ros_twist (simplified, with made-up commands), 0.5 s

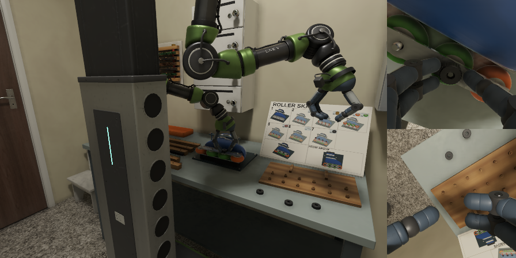R 219 -502 279, 0 0 -100, 40 92 0, 24, tips 0 -21 129, 12 20 131, -12 20 131. L 322 -109 85, 0 0 -100, 40 -92 0, 25, tips 0 22 146, 12 -20 147, -12 -20 147. Base. Camera -499 -523 426, 79 56 -26, 58 -82 -3

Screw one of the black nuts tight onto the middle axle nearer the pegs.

right_twist: {linear: {x: 0.000, y: 0.000, z: 0.000}, angular: {x: 0.00, y: 0.00, z: 0.00}}
right_gripper: {position: 0.024}
right_thumb: {thumb_x: 0.000, thumb_y: 0.000, thumb_z: 0.000}
right_index: {index_x: 0.000, index_y: 0.000, index_z: 0.000}
right_middle: {middle_x: 0.000, middle_y: 0.000, middle_z: 0.000}
left_twist: {linear: {x: 0.000, y: 0.000, z: 0.000}, angular: {x: 0.00, y: 0.00, z: -0.06}}
left_gripper: {position: 0.001}
left_thumb: {thumb_x: 0.000, thumb_y: -0.026, thumb_z: -0.008}
left_index: {index_x: 0.000, index_y: 0.019, index_z: -0.004}
left_middle: {middle_x: 0.000, middle_y: 0.023, middle_z: -0.006}
cmd_vel: {linear: {x: 0.000, y: 0.000}, angular: {z: 0.000}}
